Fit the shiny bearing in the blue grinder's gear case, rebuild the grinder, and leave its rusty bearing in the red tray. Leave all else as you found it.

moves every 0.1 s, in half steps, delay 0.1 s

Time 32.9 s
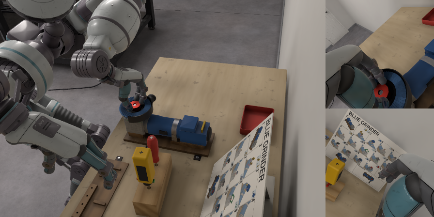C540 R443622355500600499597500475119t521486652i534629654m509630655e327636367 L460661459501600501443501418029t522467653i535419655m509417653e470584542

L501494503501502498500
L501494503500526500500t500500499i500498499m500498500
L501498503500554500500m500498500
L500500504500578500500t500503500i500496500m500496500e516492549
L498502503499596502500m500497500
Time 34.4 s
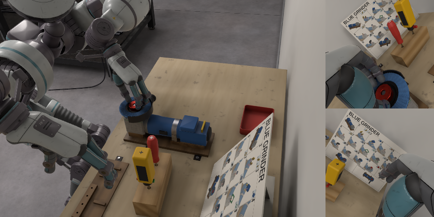C540 R443622355500600499597500475119t521486652i534629654m509630655e327636367 L460660461510599492425513565040t522472653i534412654m509412654e486593585

L502502475494506494500e502502489
L500502460498512499500e501504479
L506504454500516500500t501495500e504512479
L515504458498516499500t502491500e506516487
L529504466498516499500t501487499
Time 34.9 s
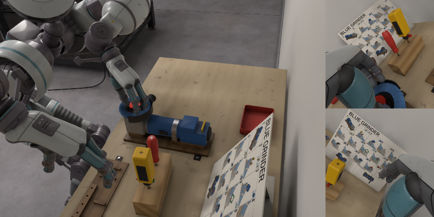C540 R443622355500600499597500475119t521486652i534629654m509630655e327636367 L460659453513598487432518571049t522482654i534412654m509412654e486594582

L540504478498516499500t498485499
L543504496497516501500t494488498
L541502514497516501500t490491499
L529500528500518500500t490497499
L516500534500518500500t493502500e504512557
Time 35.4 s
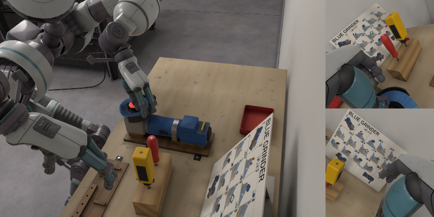C540 R444622355500600499597500475119t521486652i534629654m509630655e327636367 L469660450511598485442519579031t523464652i534412654m509412654e488600586

L497500534500516500500t498506500e501508550
L484500532500516500500t501508501e500506545
L472500525500516500500t503509501e500506533
L463500514499516502500t504509502e499504516
L458502499501516503500t506509502e502502501
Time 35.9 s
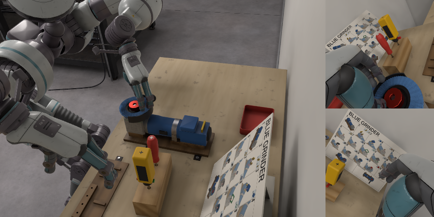C540 R444622355500600499597500475119t521486652i534629654m509630655e327636367 L466659459510598483455519587036t516468652i534412654m509412654e489602599

L456504484502516501500t509506502e502498482
L465504470500514500500t510502501
L478502460499514502500t509497500
L495500456499514502500t506493500
L509500460499516502500t503491499
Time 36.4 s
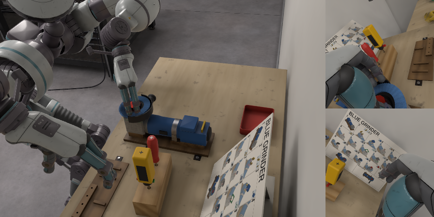C540 R443622355500600499597500475119t521486652i534629654m509630655e327636367 L457660453506598483468518593049t525481654i534412654m509412654e489603595

L525500468497516501500t499489499
L533500478498516499500t495490499e504512500
L538502496500514500500t492493499e503510514
L538502510500516500500t490498499e503514528
L532502525499516502500t489503500
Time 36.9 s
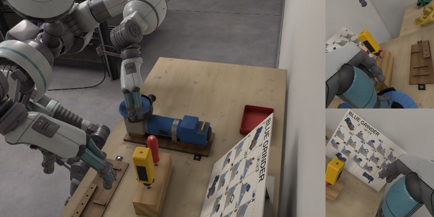C540 R443622355500600499597500475119t521486652i534629654m509630655e327635367 L463660448504598482481518596031t529464652i534412654m509412654e490605592

L519502534499516502500t490508501
L502500537500516500500t492512502
L485500538500516500500t496514502
L471502531500516500500t500513502
L465502521504514500500t504511502e499500509
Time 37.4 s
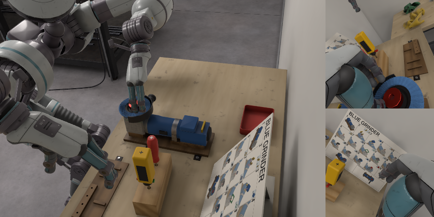C540 R444622355500600499597500475119t521486652i534629654m509630655e327636367 L465659456501598481496519598037t513470652i534412654m509412654e491610603

L474504514521508501500t507506501e494470480
L488504511535504501500t509502501
L497500505526500500500t506500500
L501498503512500500500t503498500
L503500502503500499500t501496500
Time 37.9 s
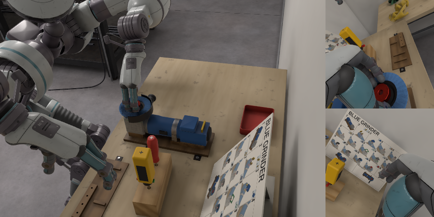C540 R443622355500600499597500475119t521486652i534629654m509630655e327635367 L460660460500600498501502600045t522477654i534412654m509412654e490605598

L502500501t499496500
Lt499497500
hold
L500500500
Lt500499500
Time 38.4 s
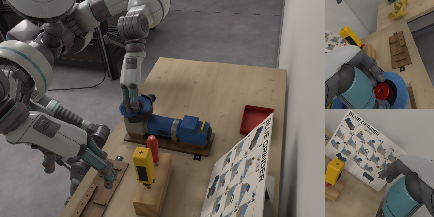C540 R443622355500600499597500475119t521486652i534629654m509630655e327636367 L460660460500600499501501600040t521473653i534412654m509412654e490605598

hold
L500498500
L500496500
L500496500500514500500
L500498500500542500500
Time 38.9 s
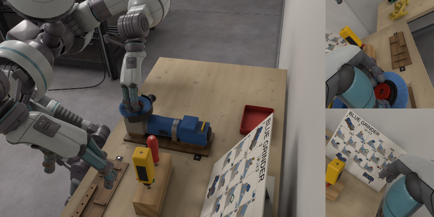C540 R443622355500600499597500475119t521486652i534629654m509630655e327636367 L460660461500600499503501600040t522472654i534412654m509412654e490604598

L503500499499564502500e522572481
L504500498501574503500
L501500498502578501500
L499500497502586501500e514572430
L501500498502596501500
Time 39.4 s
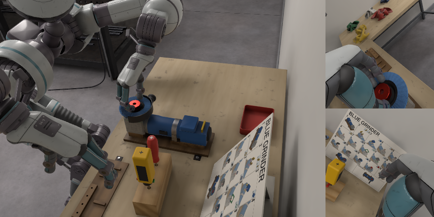C540 R443622355500600499597500475119t521486652i534629654m509630655e327635367 L461660461500600499561501579040t522472654i534412654m509412654e494622591

L502500497502604501500e498544392
L500500496502608501500
L499500494503612499500e479512373
L498500496503612499500e472494380
L498500496504604498500e468460401
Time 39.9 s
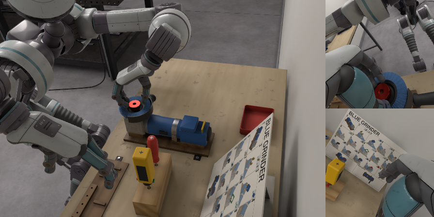C540 R443622355500600499597500475119t521486652i534629654m509630655e327635367 L461660460498600499600502492040t522472653i534412654m509412654e494634563

L498500499504588498500e470440428
L500498500504576498500e468414446
L500498500502572497500e459378460
L500498500502568497500e449360465
L500502500501554498500t500496500i500502500m500503500e452388474
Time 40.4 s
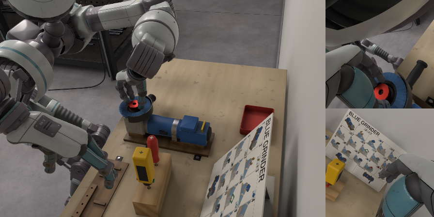C540 R444622355500600499597500475119t521486652i534629654m509630655e327635367 L461660460499600501566501424040t522472653i534412654m509412654e485615545

L500506500501528498500t500497499i500501500m500501500
L502510501t500492498i500503499m500503499
L503512499t499500500i500501500m500501500
L500510500500486500500t500502500i500504500m500499500
L500506500500460500500i500507501
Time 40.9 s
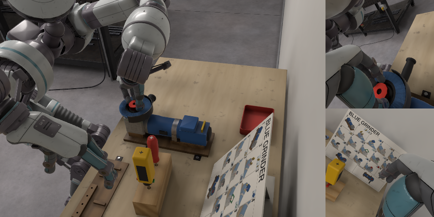C540 R444622355500600499597500475119t521486652i534629654m509630655e327636367 L461662460499600502551502414034t521468653i534415654m509414654e479602541

L502504501498432499500t501498500i500499500m500501500e528528542
L503504502498406499500t502490498i499501499m500505499
L503506502499390502500t502483497i499504498m500508498e532504587
L502504501499386502500t502483496i499506498m500509497e524482603
L501502503499386502500i499508498e518472613
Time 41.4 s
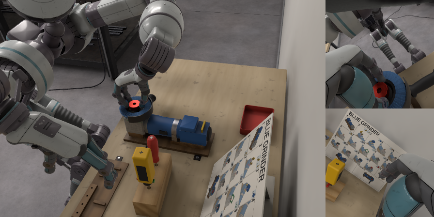C540 R444622355500600499597500475119t521486652i534629654m509630655e327636367 L461662460500600501597500474031t521466652i534415654m509413654e485605555

L501504503499386502500e509464620
L502504501497384501500m499509498e494446617
L502504501497384501500e475424610
L502504501497394501500e455404588
L502504501497410501500
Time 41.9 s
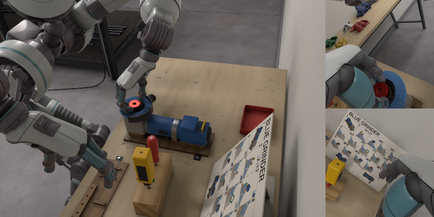C540 R443622356500600499597500475119t521486652i534629654m509630655e327636367 L460662460500600500571500571031t522466652i534416654m509414654e484590583

L503504502497422501500
L503504502497432501500e440416519
L503504502498442499500e456442510
L504506500498452499500e477474509
L504506500500456500500e492492509
